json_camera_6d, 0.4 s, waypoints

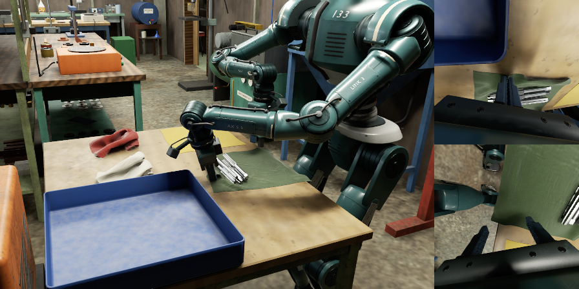R 149 -30 1320, -1 93 38, -66 28 -70, 80. L -14 89 1118, 21 77 60, -21 -56 80, 2. Base. Camera 518, 2 -93 -37
{"right": {"position": [0.149, -0.030, 1.320], "rotation": [0.750, 0.257, -0.609, -0.661, 0.276, -0.698], "gripper": 0.080}, "left": {"position": [-0.014, 0.089, 1.118], "rotation": [-0.955, 0.293, -0.045, -0.211, -0.564, 0.799], "gripper": 0.002}, "base": [0.000, 0.000, 0.000]}

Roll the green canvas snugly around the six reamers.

{"right": {"position": [0.117, -0.021, 1.271], "rotation": [0.646, 0.293, -0.705, -0.764, 0.235, -0.601], "gripper": 0.080}, "left": {"position": [-0.014, 0.088, 1.117], "rotation": [-0.955, 0.294, -0.045, -0.211, -0.564, 0.799], "gripper": 0.004}, "base": [0.000, 0.000, 0.000]}
